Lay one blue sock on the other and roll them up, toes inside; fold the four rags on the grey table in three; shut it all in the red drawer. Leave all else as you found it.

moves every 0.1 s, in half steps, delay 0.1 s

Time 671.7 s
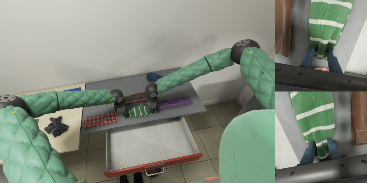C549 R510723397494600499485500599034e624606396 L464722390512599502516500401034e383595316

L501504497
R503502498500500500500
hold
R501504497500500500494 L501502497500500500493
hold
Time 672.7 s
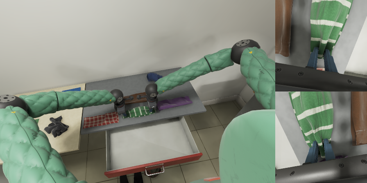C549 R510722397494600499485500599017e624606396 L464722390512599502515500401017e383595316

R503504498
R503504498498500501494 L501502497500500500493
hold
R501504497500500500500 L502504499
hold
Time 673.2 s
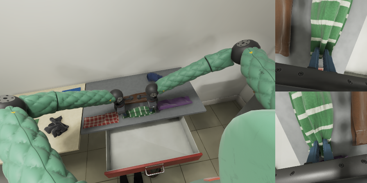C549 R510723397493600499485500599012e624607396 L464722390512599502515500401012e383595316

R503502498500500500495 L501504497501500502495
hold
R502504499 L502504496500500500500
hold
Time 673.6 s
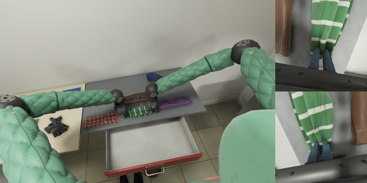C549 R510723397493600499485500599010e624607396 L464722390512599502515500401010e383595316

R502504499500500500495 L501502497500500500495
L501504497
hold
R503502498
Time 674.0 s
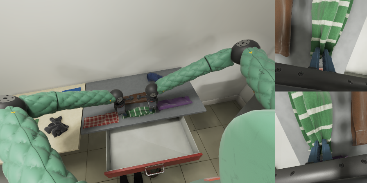C549 R510722397494600499485500599008e624607396 L464722390512599502515500401010e383595316

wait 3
R501498497 L501500497
R501494497 L501498497
R502492499 L501494497
R503488498 L501490497
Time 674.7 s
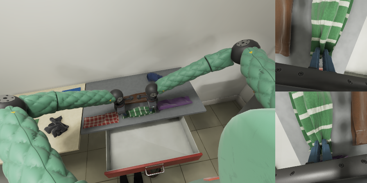C549 R510722397494600499485500599008e624606396 L464722390512599502515500401009e382595316

R503482498 L501484497
R503476498 L501476497
R501476497 L501474497
R501478497 L501476497498500501500
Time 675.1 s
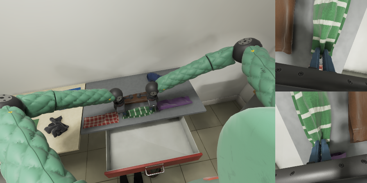C549 R510718397494600499485500599005e626605396 L464719390512599502515500401009e382594315

R502484499498500501490 L502484499
hold
hold
R501498497
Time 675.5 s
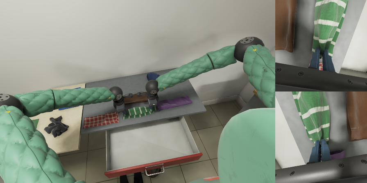C549 R510716397493600498485501599004e627603396 L464716390512599501515500401009e381592314

hold
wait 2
R502504499 L501502497
R502508499 L502508496
R501510497503498501500 L502510496
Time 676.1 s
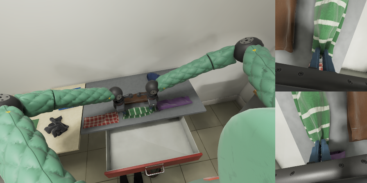C549 R510717397493600498485501599004e626604396 L464717390512599501515500401009e381592314

R502510496 L502508496502500499500
R503510498 L502508496
R503508498 L502508496
R501506497 L502506499
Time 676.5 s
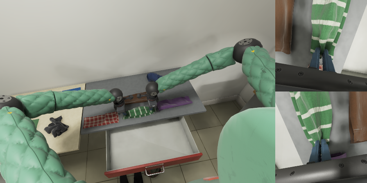C549 R510719397493600499484499599004e626605396 L464719389512599502515500401009e381594314

R502506499 L502504499
L501504497
R503506498 L501504497
R502508499 L502504499
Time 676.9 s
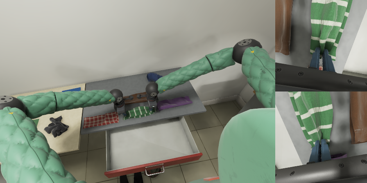C549 R510720397493600499484499599004e626606396 L464721389512599502515500401009e382595315

R503508501500500500512 L502502499500498500510
L502500499500498500507
R502498499
hold
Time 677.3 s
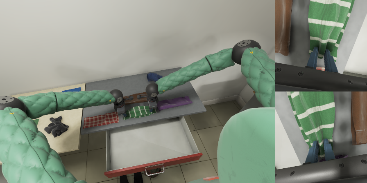C549 R510722397493600499484500599016e626607396 L464722389513599502516500401016e382596315

L501496497501500502497
hold
hold
hold
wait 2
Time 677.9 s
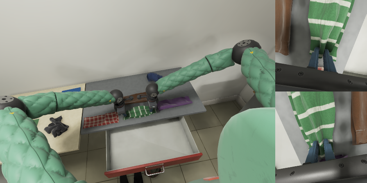C549 R510722397493600499484500599016e626607396 L464722389512599502516500401013e382595315

L503498498500500500503
hold
hold
L502496499500500500497
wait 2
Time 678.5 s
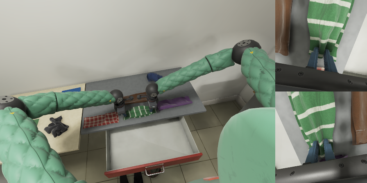C549 R510722397493600499484500599016e626607396 L464722389512599502516500401016e382596315

L501498497
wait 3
L502498499500500500503
hold
hold
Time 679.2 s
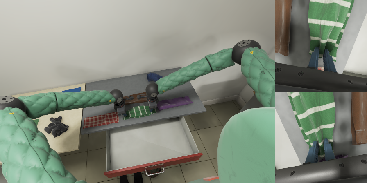C549 R510722397493600499484500599016e626607396 L464722389512599502516500401013e382596315

hold
L502496499500500500497
hold
hold
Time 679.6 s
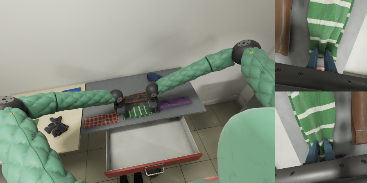C549 R510722397493600499484500599016e626607396 L464722389512599502516500401013e382596315

L501498497
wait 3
L502498499501500502503
hold
hold
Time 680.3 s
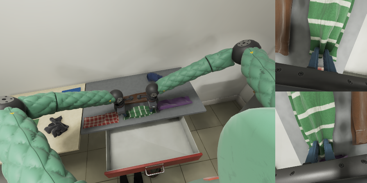C549 R510722397493600499484500599016e626607396 L464722389512599503516501401017e382596315

L501496497500500500497
hold
hold
hold
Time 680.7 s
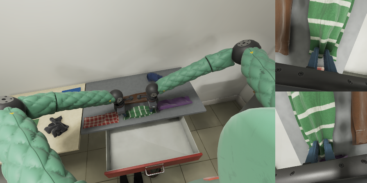C549 R510722397493600499484500599016e626607396 L464722389512599502516501401014e382596315

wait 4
L502498499500500500503
hold
hold
L503496498500500500497
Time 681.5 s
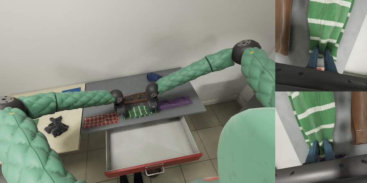C549 R510722397493600499484500599016e626607396 L464722389512599502516500401017e382596315

hold
L502498499
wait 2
R502498499500500500516 L501496497500500500518
hold
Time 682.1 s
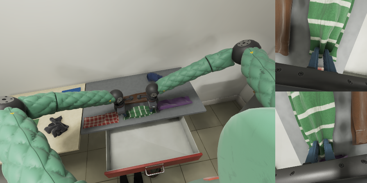C549 R510722397493600499484500599016e626607396 L464722389512599502516500401014e382596315

hold
L502498499
hold
hold
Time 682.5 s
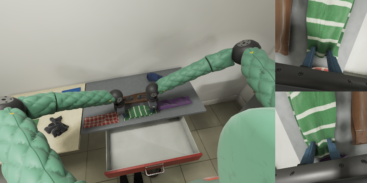C549 R510722397493600499484500599032e625607396 L464722389512599502516500401032e382596315

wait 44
R502498499500500500516 L502498499500500500516
hold
hold
hold
R501496497 L501496497501500502503
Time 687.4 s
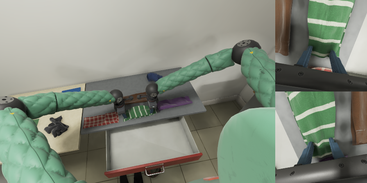C549 R510722397493600499484500599049e625607396 L464722389513599502516500401047e382596315

R501490497 L501490497
R503486498500500500505 L503486498500500500503
R503484498 L503484498
R501484497500500500503 L502484499
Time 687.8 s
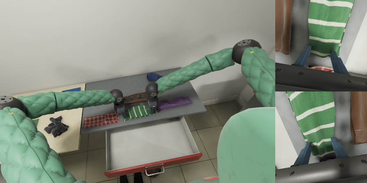C549 R510721397493600499484500599053e626606396 L464721389512599502516500401053e381595314

R501486497e491504501 L502484499e508498509
R502486499500500500514e489496502 L502486499500500500517
Re489496502 L502488499
R501492497
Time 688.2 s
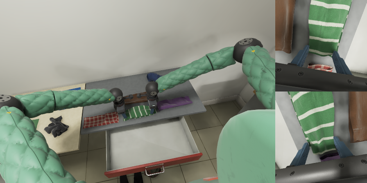C549 R510718397493600499484500599070e626604396 L464718389512599502516500401071e381593314

R501496497
R502496499500500500515 L501498497500500500515
hold
R502496499501500502515 L502496499500500500514
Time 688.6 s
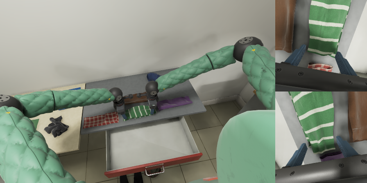C549 R510717397493600499484500599086e626603396 L464717389512599502516500401085e381593314

hold
hold
L502496499
hold
hold
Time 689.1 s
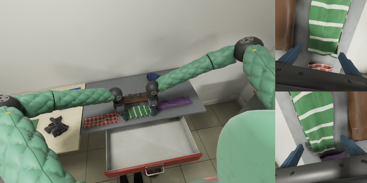C549 R510717397493600499484499599101e626603396 L464717389513599502516500401099e381593314

hold
R499506496500500500497 L503506493
R497516492498498501500 L505516489502500499500
R498518494 L504518492
R501512497 L503514498
R502510496 L502510499500500500500
